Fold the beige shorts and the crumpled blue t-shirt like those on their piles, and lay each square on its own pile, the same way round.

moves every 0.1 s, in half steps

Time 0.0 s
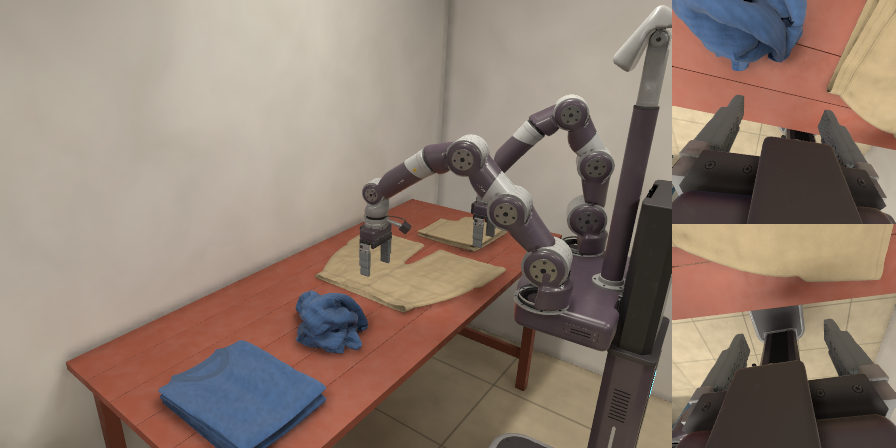C522 R616674632500600500560500580094e663569613 L525674585499600500561500579094e579583556

R502498500500500500460 L502498500500500500460
R506498506500504500460 L506498504500496500460
R515500515500510500461 L514498509500490500473
R523502527500520500500 L525500517500482500500
R530502537500528500500 L531502523500476500500
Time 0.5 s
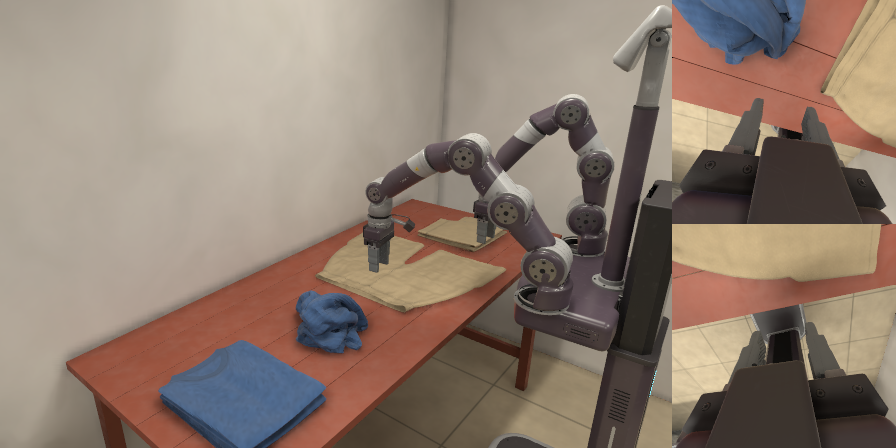C522 R619675636500600500569500572051e664569614 L529674588500600500552500585050e580583557

R534504541500530500500 L533504527500472500500
R534508543500532500500 L535506527500472500500
R532510541502532500500 L533510525500472500500
R532512539502532500500 L531512523500472500500
R530512537502532500500 L531512521500472500500
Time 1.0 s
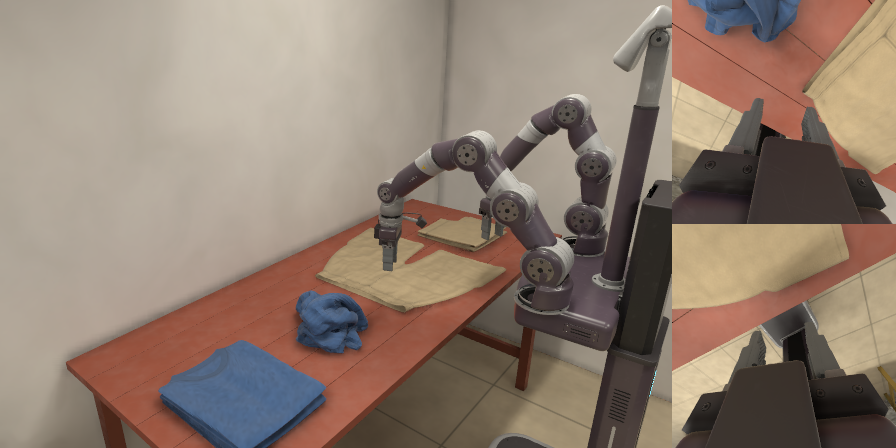C522 R628678648499600500588501548051e666569618 L537677596499600499527501596050e584582561

R528514537502530500500 L529514521500472500500
R527518535500530498500 L529518521502470500500
R525520533500532498500 L527520521502470500500
R523520531502532500500 L523518519500472500500
R523520529502532500500 L523520517500472498500
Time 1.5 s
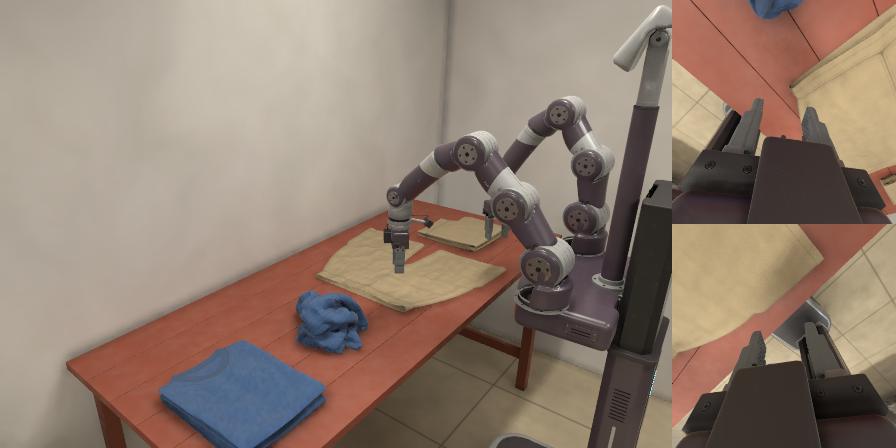C522 R635683657500600500598501520051e665571624 L544683602500600499499501600050e586583565

R523522527502532500500 L523522515500472498500
R521522525502532500500 L521524515500472500500
R519522523500532500500 L519524513502472500500
R517524521500530500500 L516524511502472500500
R515524519502530498500 L514526511500472500500
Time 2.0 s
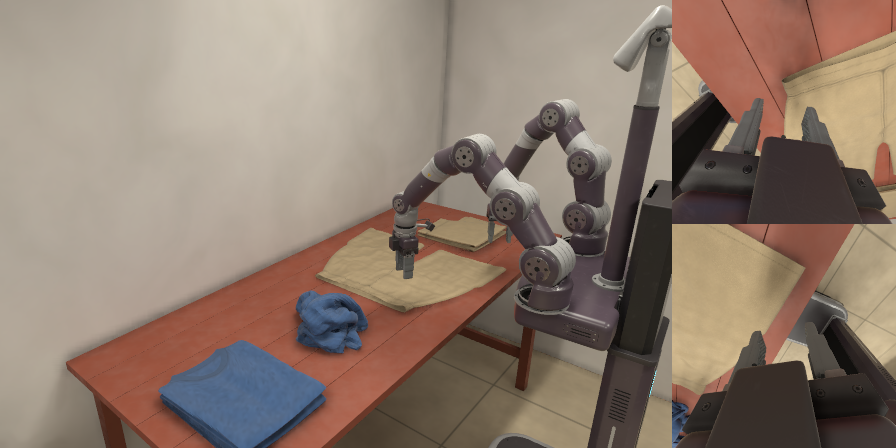C522 R640690664500600499599500489051e664575632 L549690606500600500472500596050e586586569

R515526517502530498500 L512526511500472500500
R515528517500532500500 L512528509500472500500
R513530515500532500500 L512532509500474500500
R513536513502530500500 L510536508500474500500
R511542514502530500500 L510542508502474502500
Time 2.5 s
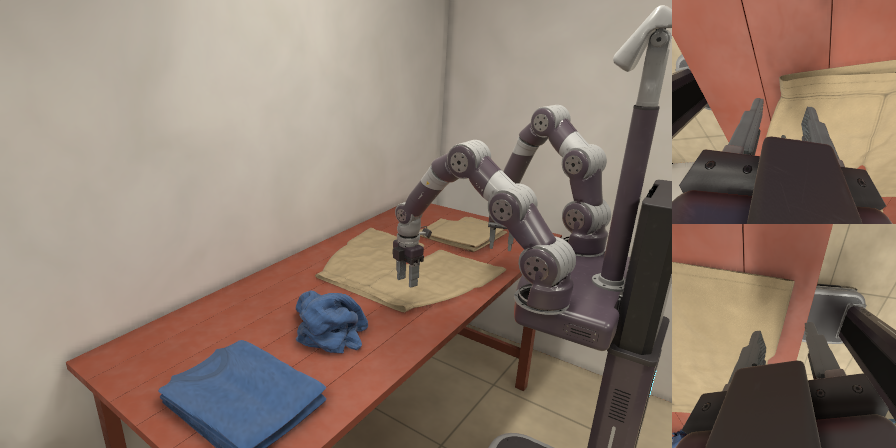C522 R644700669500600500592500460051e661580640 L552700609500600499447501585050e585591574

R508546512502532500500 L508548508502476502500
R510550510502532500500 L508550506500476500500
R508552510500530500500 L508552504500474500500
R508554508500530500500 L506554504500474500500
R506548506502526500500 L504548502500478500500
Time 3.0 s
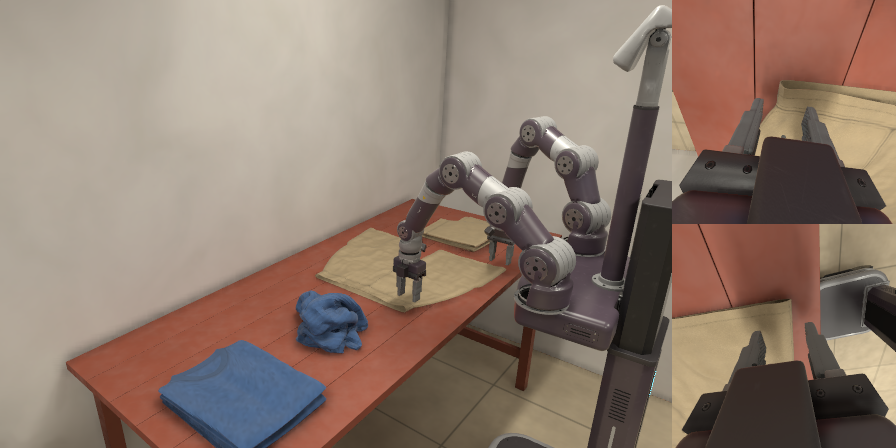C522 R646715672500600499575499434051e657591651 L554715611501600499428501570050e581600580

R504536504502520500500 L504538500502484500500
R502520500502512500500 L502522500502490502500
R502506498
hold
hold
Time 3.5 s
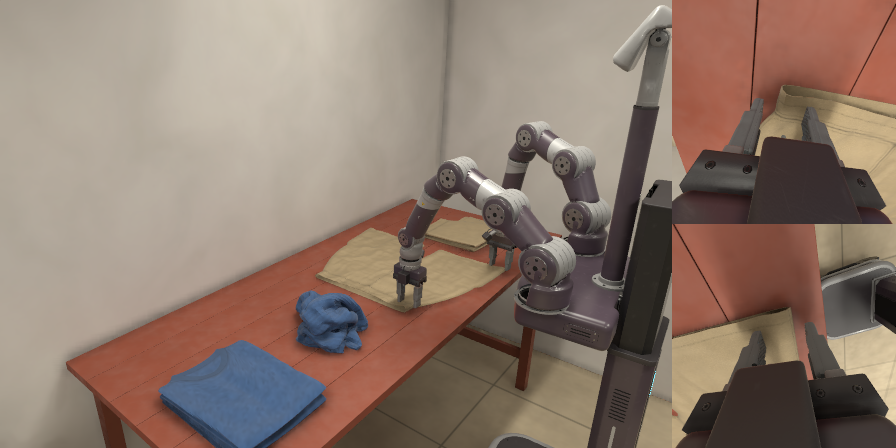C522 R646719673500600500570500429051e656595654 L554719611500600500424500565050e580604582

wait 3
R500496496 L502496496
hold
hold
R502498498
R502504498 L500506498
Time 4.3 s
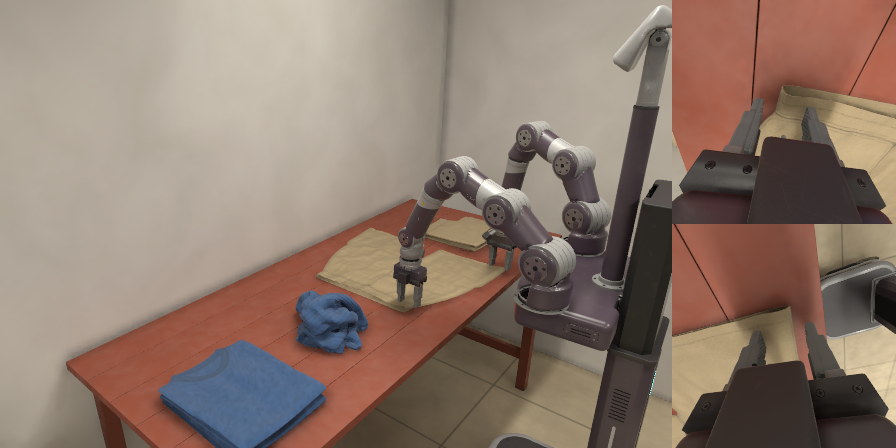C522 R646719673500600500570500429051e656595654 L554719611500600500424500565050e580604582

R502516498 L500516498
R500520498 L500522498
R500520500 L500522498
R500514498 L502516498
R502506498 L502508498
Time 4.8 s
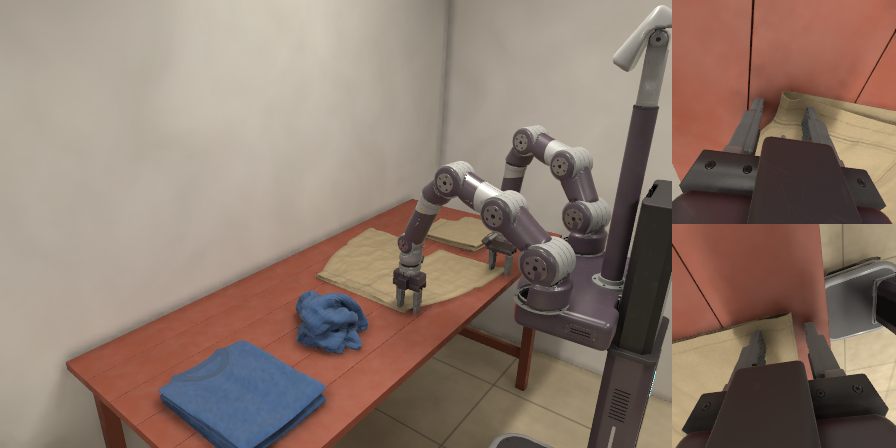C522 R646724673500600500570500429051e655599657 L554724611500600500424500565050e579607584

R502502498 L502504498
R500504498
R500504498
R500504498
L502504498
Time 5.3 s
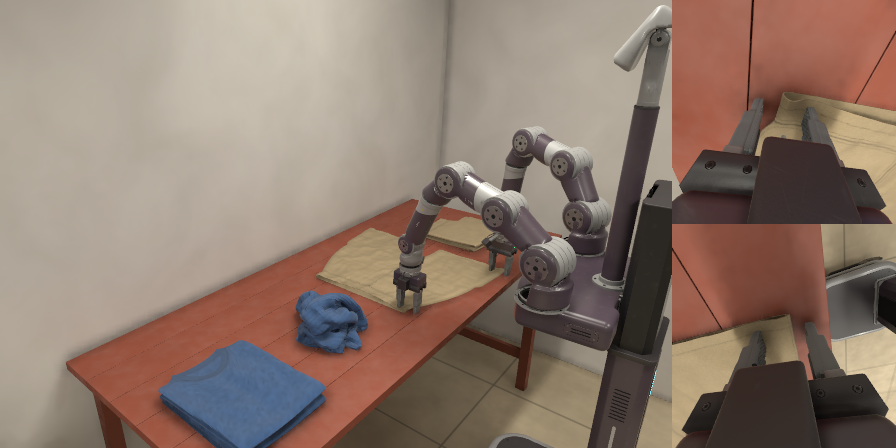C522 R646725673500600501570500429050e654600657 L554724611499600500424499565050e579608584

hold
R500502498
R500502498498500500500
hold
hold
R502502498500500500460 L502504498500500498460
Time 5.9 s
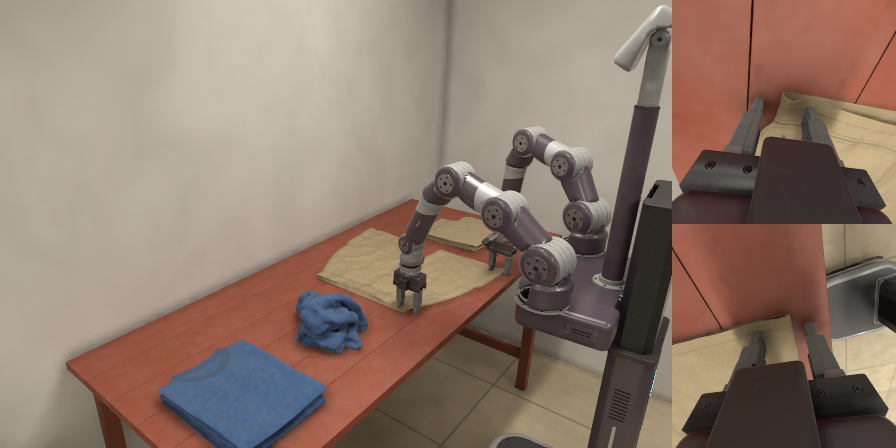C522 R646725673500600500570500429050e654600657 L554724611499600500424499565050e579608584

R500502500500500500460 L500504498500500498460
R496502502498500498467 L496504500498500498460
R494502502 L496504502498500498494
R492502504 L494504504
R490504508 L490504506
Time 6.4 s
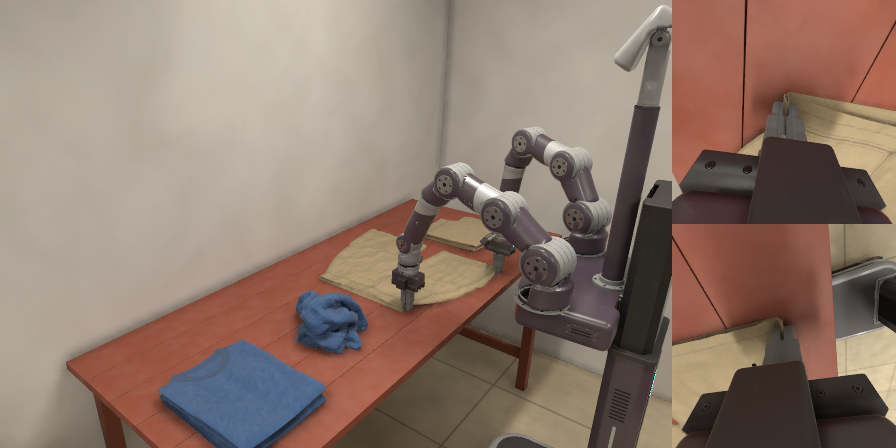C522 R645725674500600500570500429003e654600657 L553724612500600500424500565005e578609584

R490502510 L488504506
R494502506 L492504504500500500490
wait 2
R500504500
L500502500
R500502500
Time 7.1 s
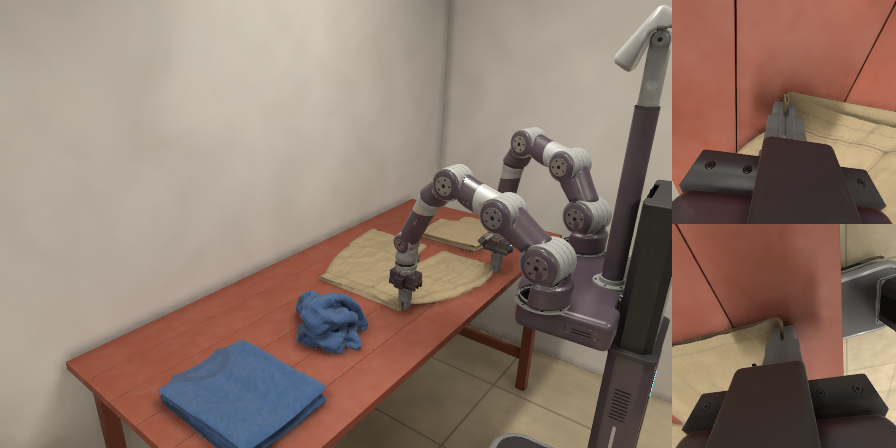C522 R643725675500600500570500429003e653601658 L551724613500600500424500565005e578610584

hold
hold
R498490502 L498496500
R494474504 L498486500
R490456506 L498476500
R488444508 L498468500500502500500
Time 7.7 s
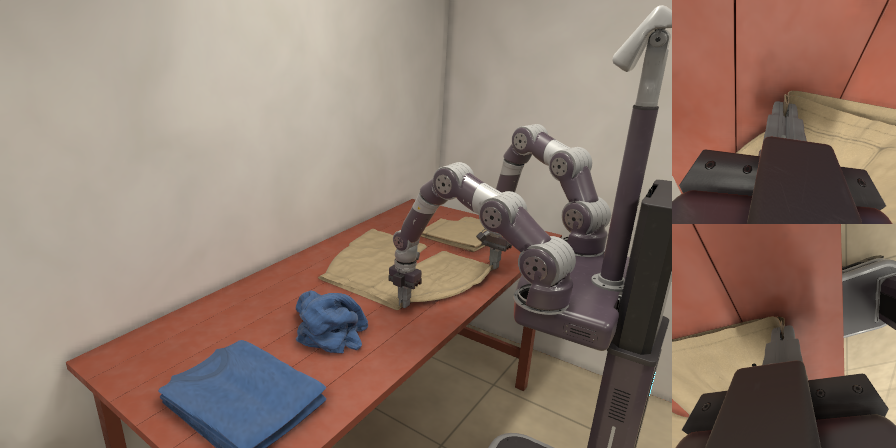C522 R642720677500600500570500429003e654596655 L551722614500600500424500565005e578608583

R485440513 L498464500
R481440515 L496466502
R477444517500498500500 L494470502
R473446521 L494472504
R473450523500498500500 L494474504
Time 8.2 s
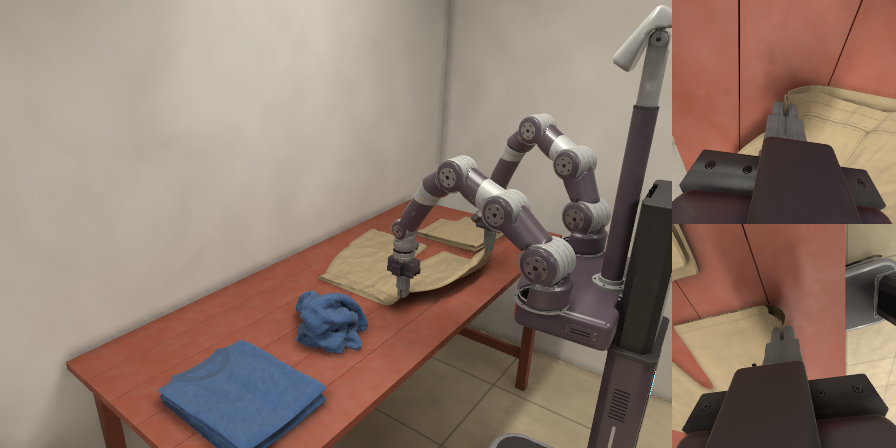C522 R636704682500600500571500430003e656587649 L550713615500600500424500565005e580603581

R471452525 L492474504
R467454527500498502500 L492474504
R465456527500496502500 L492476506
R465458529 L492480508
R465464529 L492482506
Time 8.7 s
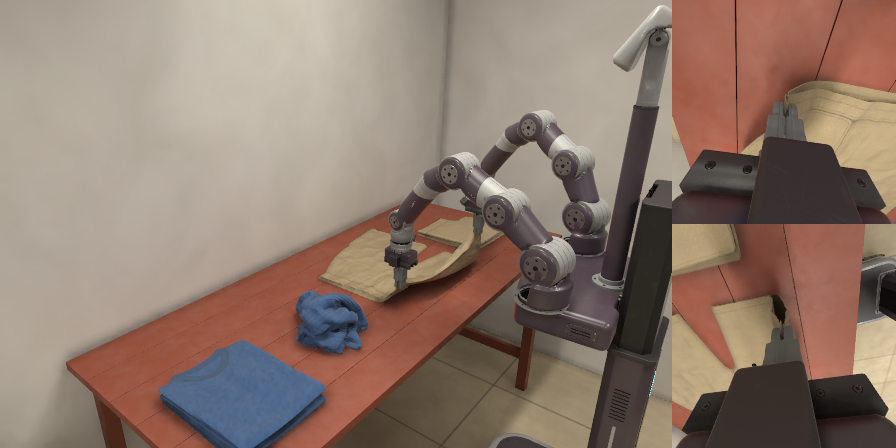C522 R627691690500600500573500431003e655585648 L547707617500600500424500565005e581600580

R471472525500498500500 L492486506
R479480517 L494490504
R488488508
hold
hold
